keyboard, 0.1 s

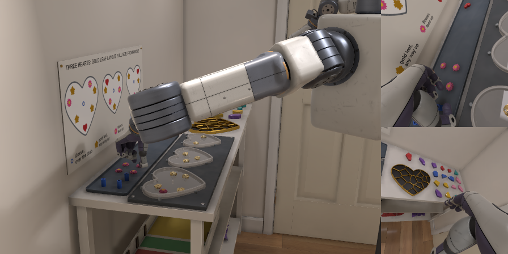R 417 161 1536, 0 100 0, -70 0 71, 96, tips 15 -12 123, 21 106 124, 4 106 125, -13 107 122, -28 104 102. L -156 426 1071, 1 100 -2, 56 -3 -83, 16, tips 17 -25 106, 17 -69 108, 6 -43 74, -9 -40 66, -21 -39 59. Base. Camera 456, 0 27 96, 100 0 0

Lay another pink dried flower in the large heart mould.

L> a4 f3 w8 e4 j1
